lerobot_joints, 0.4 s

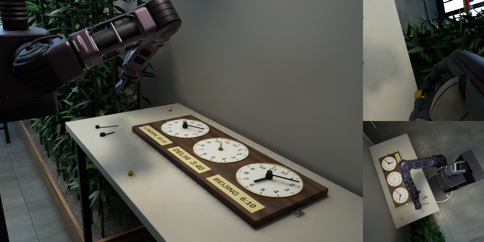R joints 114 11 -127 114 47 -13 22, 420 127 92, 45 15 -88, -32 95 0, 4, tips 14 27 90, 16 48 92, 6 37 54, -9 34 49, -18 34 44. Torso joints 641. Base. Camera -82 -966 474, 52 77 -36, 84 -55 3
{"j1.pos": 113.9, "j2.pos": 10.9, "j3.pos": -127.4, "j4.pos": 114.1, "j5.pos": 47.3, "j6.pos": -13.0, "j7.pos": 22.3, "grip.pos": 5, "thumb_x.pos": 14.5, "thumb_y.pos": 26.6, "thumb_z.pos": 90.2, "index_x.pos": 15.6, "index_y.pos": 48.4, "index_z.pos": 91.5, "middle_x.pos": 5.8, "middle_y.pos": 37.4, "middle_z.pos": 54.1, "ring_x.pos": -8.6, "ring_y.pos": 34.2, "ring_z.pos": 49.1, "little_x.pos": -18.0, "little_y.pos": 33.8, "little_z.pos": 44.5, "t1.pos": 641.2, "forward.pos": 0.0, "left.pos": 0.0, "turn_left.pos": 0.0}

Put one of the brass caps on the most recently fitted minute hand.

{"j1.pos": 117.7, "j2.pos": 7.5, "j3.pos": -127.3, "j4.pos": 108.6, "j5.pos": 61.9, "j6.pos": -11.5, "j7.pos": 14.5, "grip.pos": 0, "thumb_x.pos": 15.5, "thumb_y.pos": 30.2, "thumb_z.pos": 88.9, "index_x.pos": 15.9, "index_y.pos": 44.7, "index_z.pos": 90.0, "middle_x.pos": 5.8, "middle_y.pos": 37.4, "middle_z.pos": 54.0, "ring_x.pos": -8.3, "ring_y.pos": 33.8, "ring_z.pos": 49.4, "little_x.pos": -17.6, "little_y.pos": 33.8, "little_z.pos": 44.6, "t1.pos": 640.5, "forward.pos": 0.0, "left.pos": 0.0, "turn_left.pos": 0.0}
